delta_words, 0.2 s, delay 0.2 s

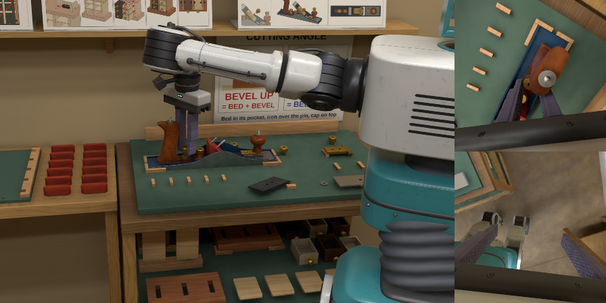R 682 380 1104, 0 100 0, 96 0 -27, 128. L -85 617 1341, 0 100 -1, -74 1 67, 28. Base. Camera 682, 2 42 91, 100 -4 0

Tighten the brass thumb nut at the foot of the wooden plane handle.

L right 3 up 1 near 3 cw 47 close 11 B500500500
